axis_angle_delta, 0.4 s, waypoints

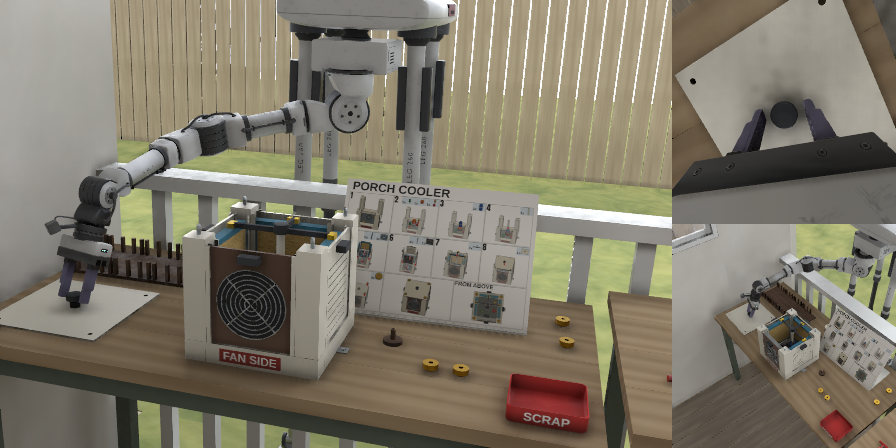R 842 -428 32, 36 -10 -93, -27 -96 0, 54. Base. Camera 2147 493 658, -93 -25 -29, -27 96 3

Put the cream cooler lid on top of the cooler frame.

position: 0.0 0.0 -0.6; gripper: 1.4
base: 0.0 0.0 0.0
